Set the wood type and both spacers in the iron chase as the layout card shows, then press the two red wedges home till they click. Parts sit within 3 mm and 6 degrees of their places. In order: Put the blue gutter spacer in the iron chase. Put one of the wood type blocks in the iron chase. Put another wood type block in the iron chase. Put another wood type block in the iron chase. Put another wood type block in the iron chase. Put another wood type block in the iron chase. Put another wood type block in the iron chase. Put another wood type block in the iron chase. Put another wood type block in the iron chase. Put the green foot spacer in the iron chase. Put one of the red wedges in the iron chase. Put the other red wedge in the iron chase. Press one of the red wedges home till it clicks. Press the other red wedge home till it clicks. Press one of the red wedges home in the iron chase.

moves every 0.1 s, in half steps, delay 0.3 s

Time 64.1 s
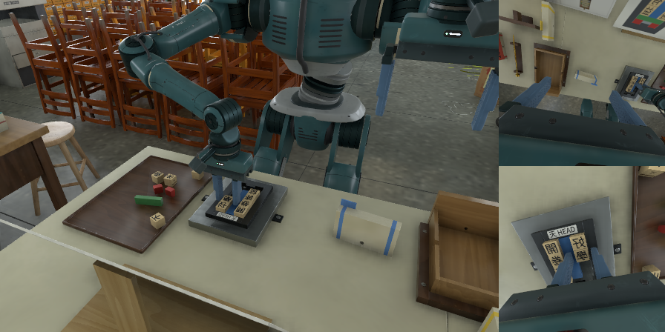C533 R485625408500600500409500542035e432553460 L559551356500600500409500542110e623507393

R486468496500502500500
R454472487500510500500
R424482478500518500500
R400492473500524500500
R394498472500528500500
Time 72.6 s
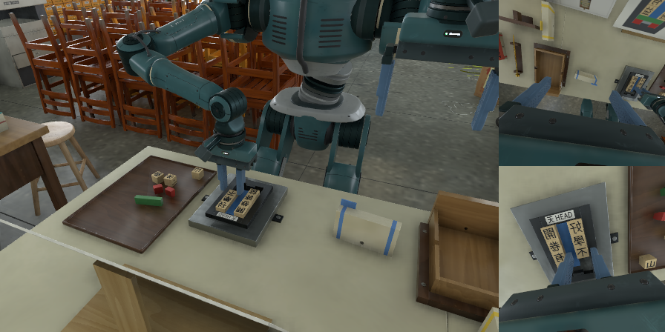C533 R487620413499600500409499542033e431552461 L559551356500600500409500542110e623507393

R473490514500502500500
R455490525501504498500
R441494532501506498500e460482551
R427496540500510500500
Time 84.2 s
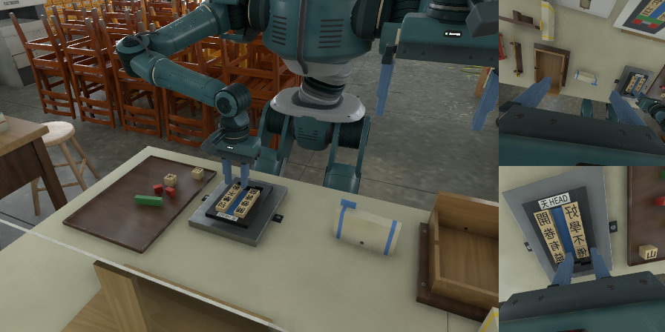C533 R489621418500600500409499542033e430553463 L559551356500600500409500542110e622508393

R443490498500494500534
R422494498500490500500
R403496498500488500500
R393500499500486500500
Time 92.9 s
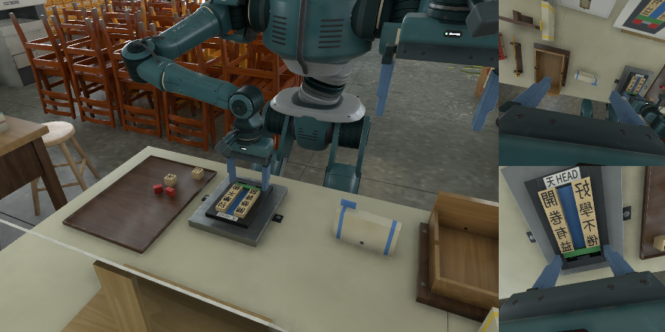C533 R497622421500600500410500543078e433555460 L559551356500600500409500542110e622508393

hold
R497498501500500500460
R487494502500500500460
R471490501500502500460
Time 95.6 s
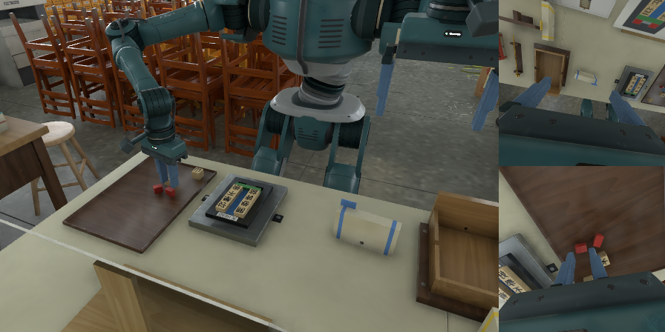C533 R447625425500600500419500558027e415549490 L559551356500600500409500542110e622508393

R500512500
R500510500
R500508500
R500506500
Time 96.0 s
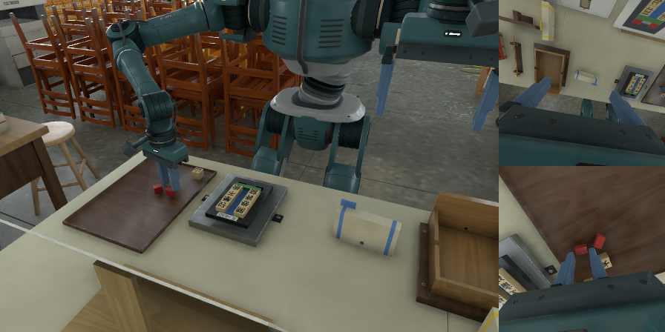C533 R447627425500600500419500558027e415550490 L559551356500600500409500542110e622508393

hold
hold
R500500500500500500484
hold
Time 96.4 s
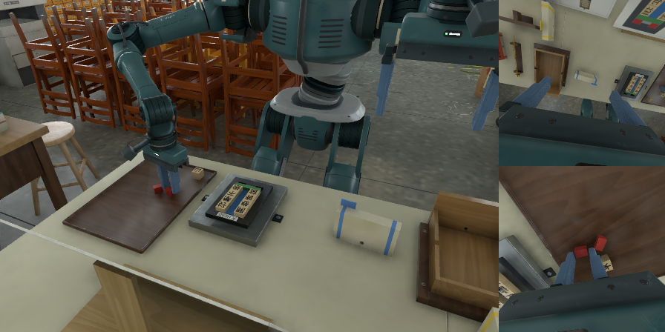C533 R447629425500600500419500558027e416551490 L559551356500600500409500542110e622508393

hold
hold
R500498500
R500486500
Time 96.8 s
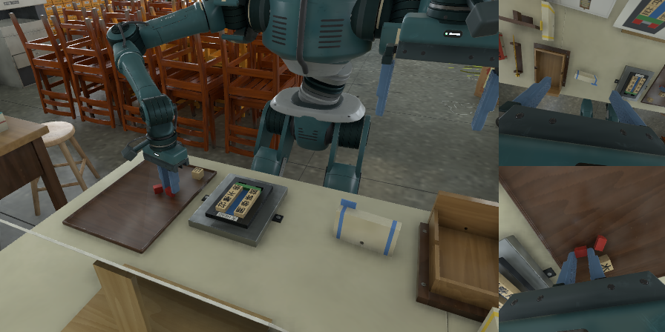C533 R447629425500600500419500558021e416551490 L559551356500600500409500542110e622508393

R503468499
R517450499499498502500e496474495
R536440498501496503500
R565450497503494502500
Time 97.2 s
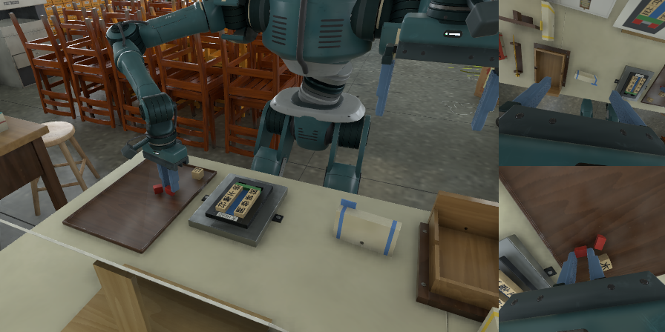C533 R447624425500600500419500558021e415550490 L559551356500600500409500542110e622508393

R594472495503492502500
R606490493502490504500
R608496494503488507500
R608500494503488507500
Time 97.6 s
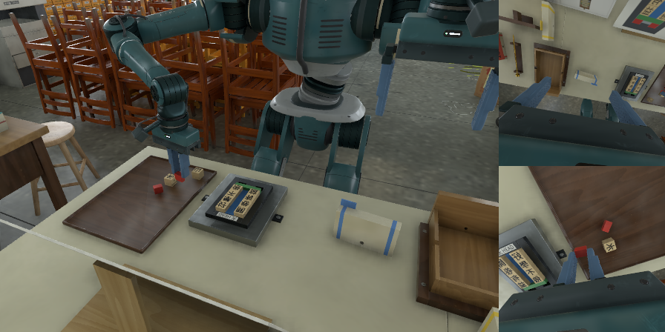C533 R460615424498600501416498555021e417546483 L559551356500600500409500542110e622508393

R610502496504490505500
R605502495502490504500
R599502494502492504500
R583506494501494503500
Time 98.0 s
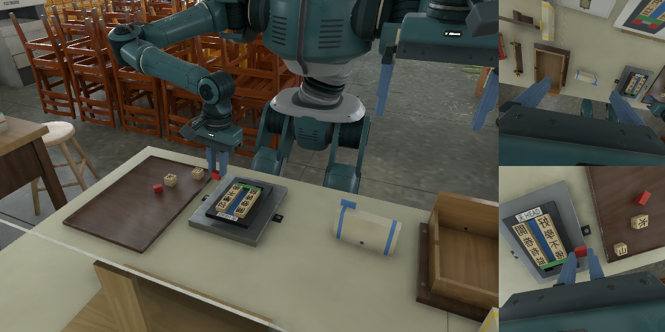C533 R487615423493600504412492547021e427550465 L559551356500600500409500542110e622508393

R568510496502496501500
R540516498500496500500
R514522499500498500500
R502518501
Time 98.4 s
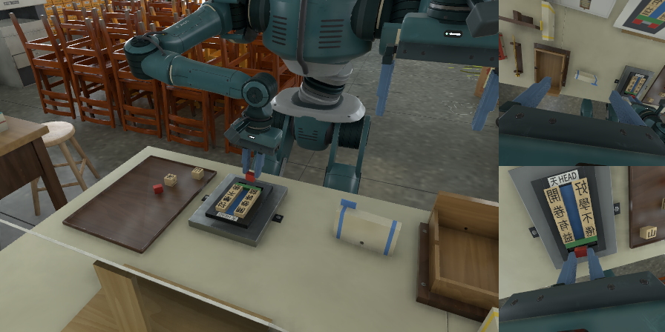C533 R503617422491599504410490543021e439553452 L559551356500600500409500542110e622508393

R498508499
R498502499
hold
hold
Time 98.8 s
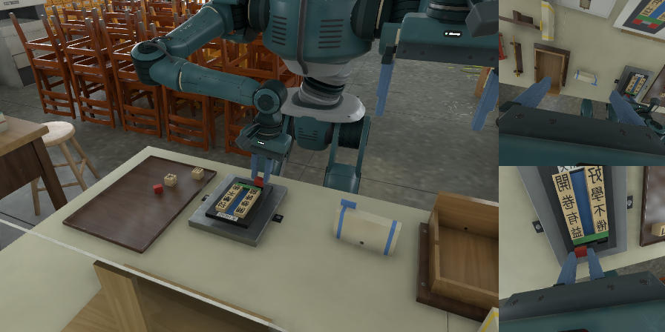C533 R504620422491599504410490542021e441555451 L559551356500600500409500542110e622508393

hold
R499502497
R498504496502500501500
R498506496
R499508497
R501506498
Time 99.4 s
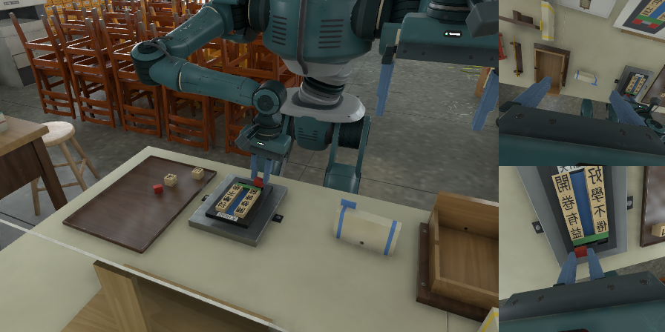C533 R504620422490599504410490542021e441555451 L559551356500600500409500542110e622508393

R503504499
R503504499
R503504499499500497500
R502506501495500492500
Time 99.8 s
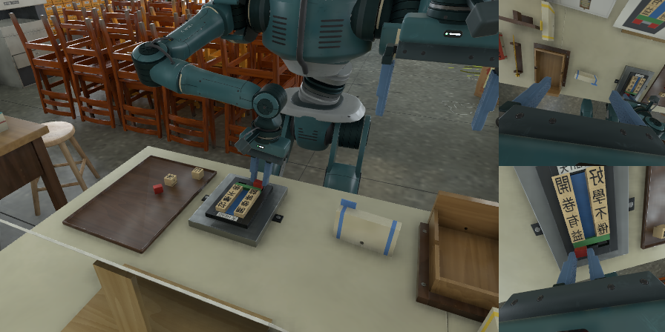C533 R504621421490599505410489542021e442555451 L559551356500600500409500542110e622508393

R499508502494500490500
R497510501494500490500
R497510501496500491500
R499508502497500493500
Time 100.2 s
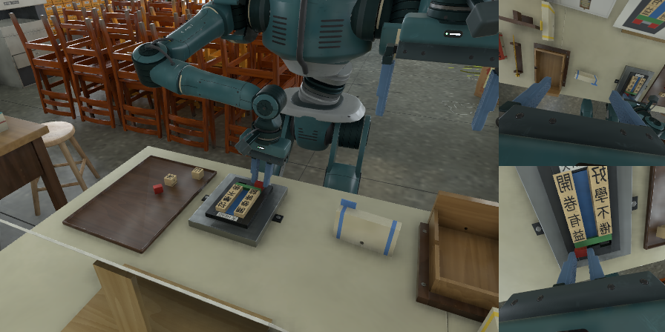C533 R504622421493600503410493543021e440557453 L559551356500600500409500542110e622508393

hold
hold
R500500500500500500512
hold
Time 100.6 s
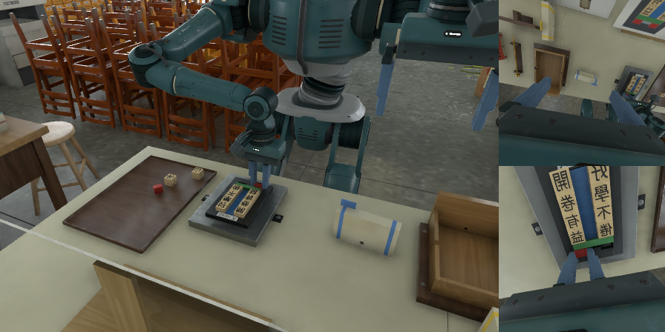C533 R504624421499600500410499543021e438558456 L559551356500600500409500542110e622508393

hold
hold
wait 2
R500498500
R497484501500502500500
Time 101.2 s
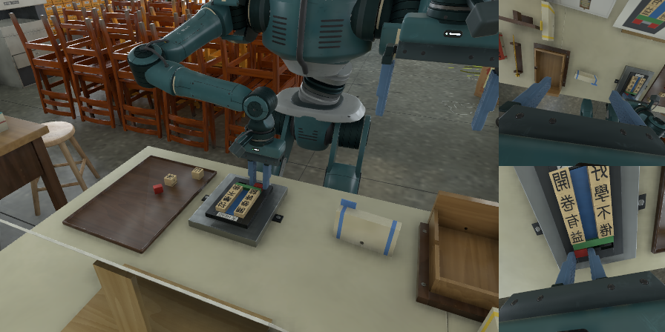C533 R504624422499600500410499543033e438558456 L559551356500600500409500542110e622508393

R488470500500508500500
R459474503500528500500
R428484508500552500500
R415492510500568500500
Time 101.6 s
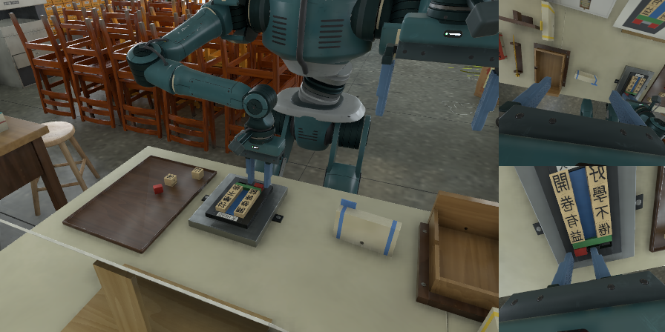C533 R503621422499600500411499545033e437556456 L559551356500600500409500542110e622508393

R417498511500576500500
R423500508500580500500
R428500508500580500500
R430500507500580500500
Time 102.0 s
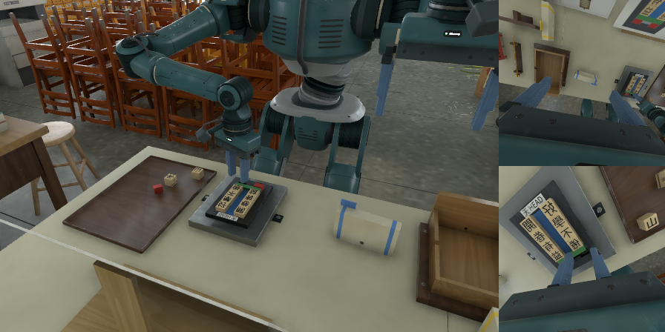C533 R484619424500600500446500584033e426555468 L559551356500600500409500542110e622508393

R430500507499578502500
R433500507499578502500
R433500507500580500500
R430500507500580500500
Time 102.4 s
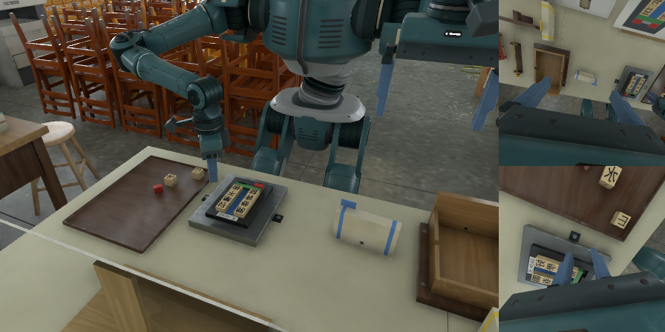C533 R471619425500600500496500600033e420554480 L559551356500600500409500542110e622508393

R428500508500580500500e485490545
R423502508499580502500e486486543
R420502508499576502500
R425508509500564500500
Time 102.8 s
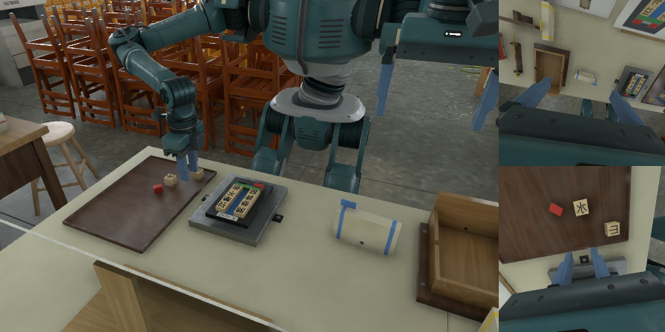C533 R456619427501600500553499585033e416553490 L559551356500600500409500542110e622508393

R436514506500550500500
R460520504500532500500
R480520502499518502500
R493514500
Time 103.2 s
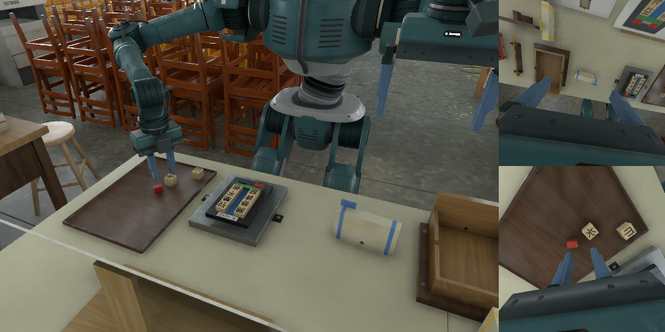C533 R439621428500600500588500548033e414552498 L559551356500600500409500542110e623507393

R497508501502502501500
hold
hold
hold
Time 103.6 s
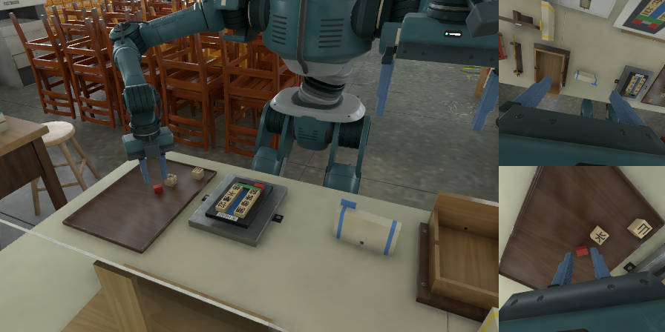C533 R437624428500600500590500543033e414552499 L559551356500600500409500542110e623507393

R500506500
R500516500
R500522500
R500520500
R500516500
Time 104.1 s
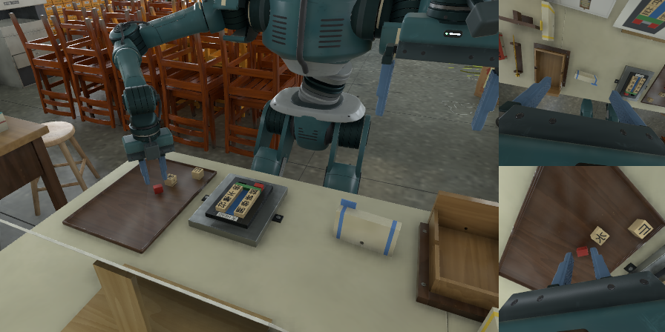C533 R437625428500600500590500543033e414553498 L559551356500600500409500542110e623507393

R500512500
hold
hold
hold
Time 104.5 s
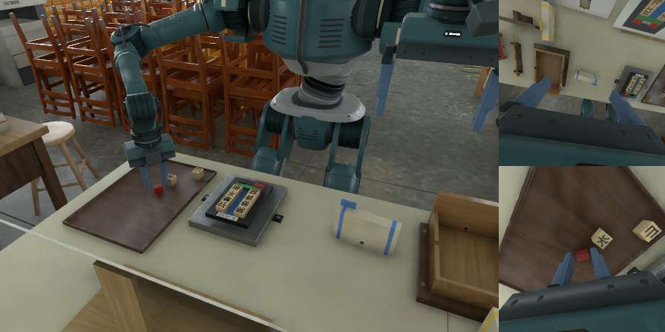C533 R437629428500600500590500543033e415554498 L559551356500600500409500542110e623507393

R500500500498500499478
hold
hold
hold
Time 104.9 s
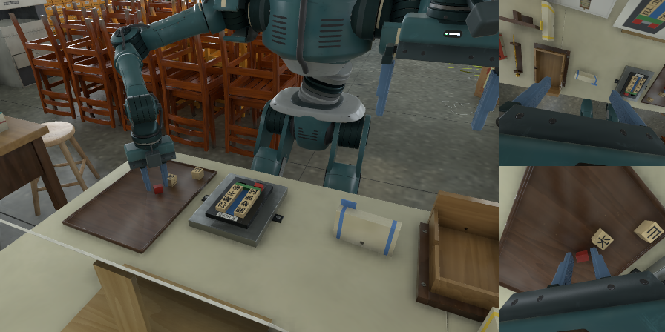C533 R437629428500600500590500543028e415555498 L559551356500600500409500542110e623507393

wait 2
R500490500
R500474500
R510456499500504500500
R526442499501512498500
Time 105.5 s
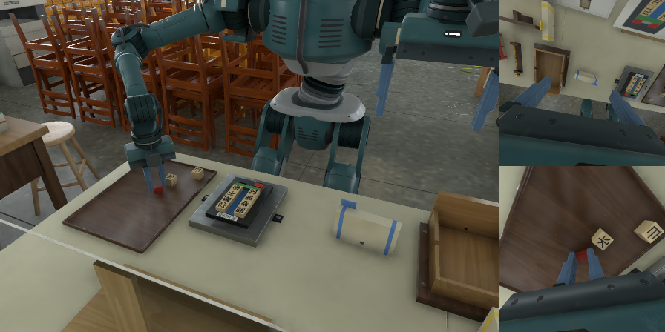C533 R437629428500600500590500543021e415554498 L559551356500600500409500542110e623507393

R552444498502524497500
R583462498502538497500
R603480496502546497500
R609494497501552494500e514516453
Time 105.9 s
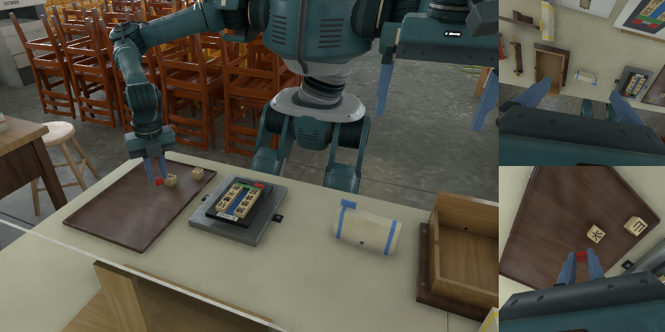C533 R441619428501600500593499537021e414552498 L559551356500600500409500542110e623507393

R610500498500554493500
R610500496500554493500
R607500496500552493500
R600502497499546495500
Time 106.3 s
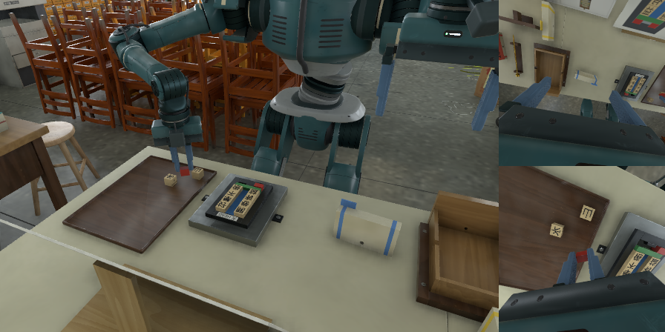C533 R462615428504600500600496503021e417555488 L559551356500600500409500542110e622508393

R588506497499536495500
R572510496500526496500
R548516498499518497500
R522520499
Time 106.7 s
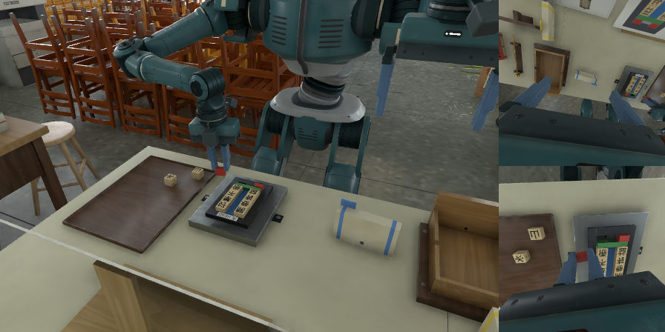C533 R485615427508600497594491468021e424562477 L559551356500600500409500542110e622508393

R504518500
R498512499
R498504499500502500500
hold
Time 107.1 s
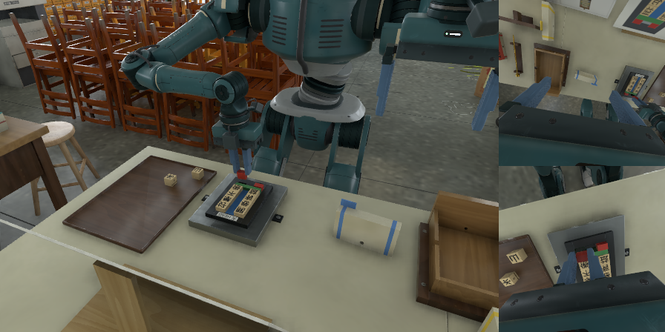C533 R493619427510599496590489459021e427566474 L559551356500600500409500542110e622508393

R499500502
hold
hold
hold
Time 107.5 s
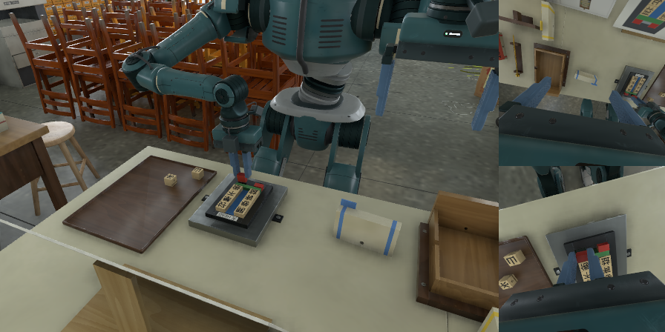C533 R493620427510599495590489458021e427566474 L559551356500600500409500542110e622508393

R501502498
R498506496502498501500
R498508496
R498508499
R498508499
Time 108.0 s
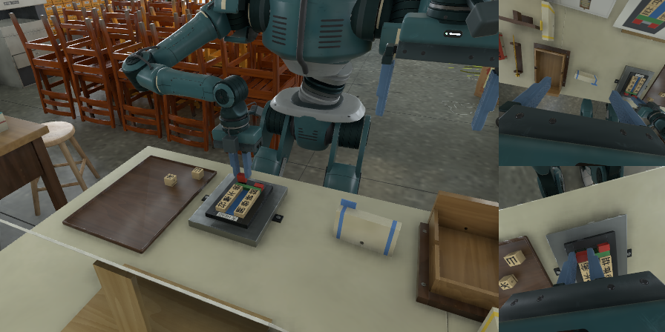C533 R493620426509599496590490458021e428566474 L559551356500600500409500542110e622508393

R497506501
R496504502
R496502502501500503500
R499504502503500507500
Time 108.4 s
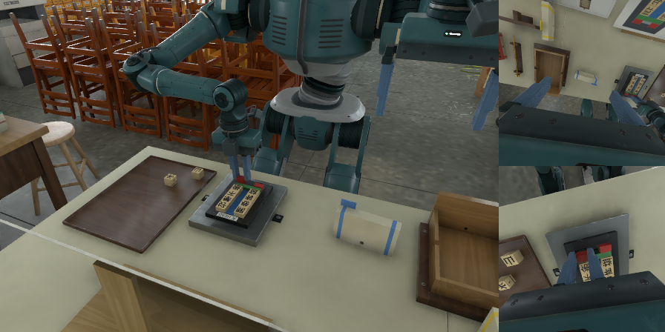C533 R493622426509599496590490459021e428567474 L559551356500600500409500542110e622508393

R501506498506500510500
R502508497504500512500
R503510499504500509500
R502510501503500507500
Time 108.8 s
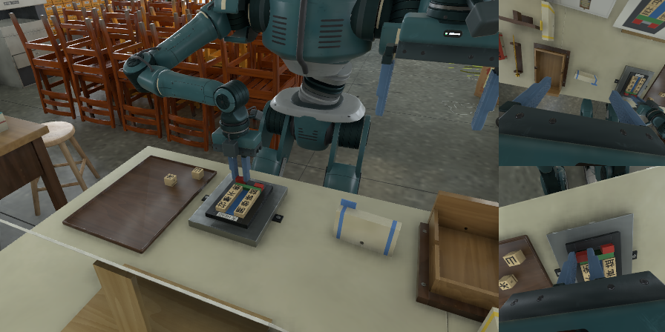C533 R492623426505600498591495458021e429567473 L559551356500600500409500542110e622508393

R500506500
hold
hold
R500500500499502502510
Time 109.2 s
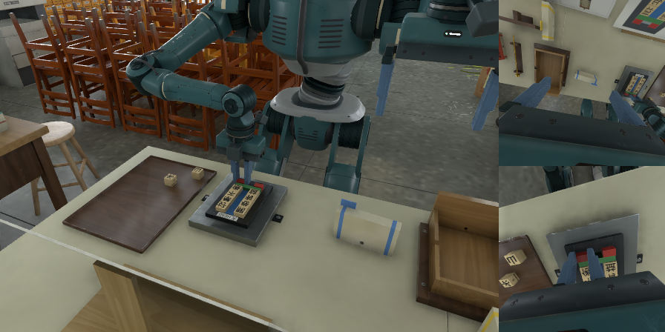C533 R493625426500600501591500458021e431568470 L559551356500600500409500542110e622508393

hold
R500500500500500500500
hold
R500498500
R500494500
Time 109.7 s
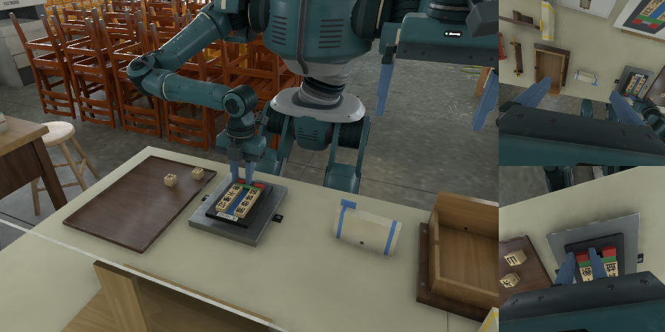C533 R493625426499600500591501458031e431568470 L559551356500600500409500542110e622508393

R500488500
R500484500
R500486500
R500492500
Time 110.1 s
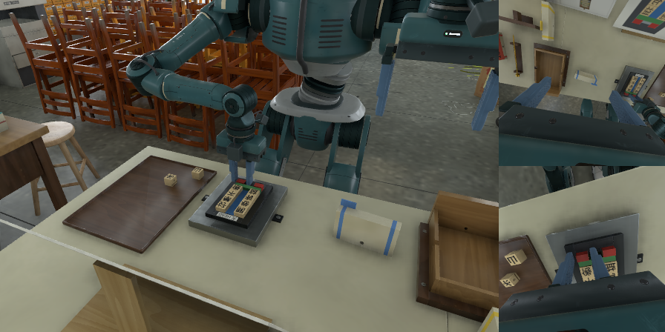C533 R493624426500600500591501458031e431567470 L559551356500600500409500542110e622508393

hold
hold
R500500500500500500469
hold
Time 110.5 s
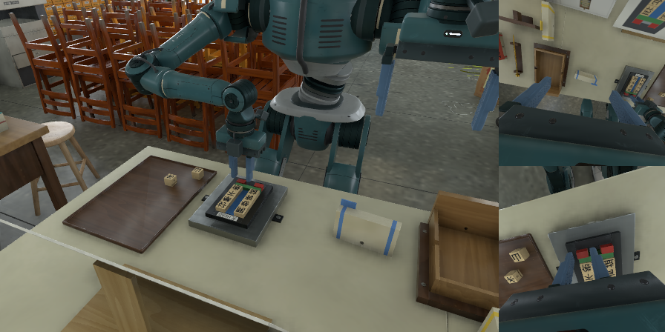C533 R493621426500600500591501458031e431567469 L559551356500600500409500542110e622508393

hold
hold
hold
hold
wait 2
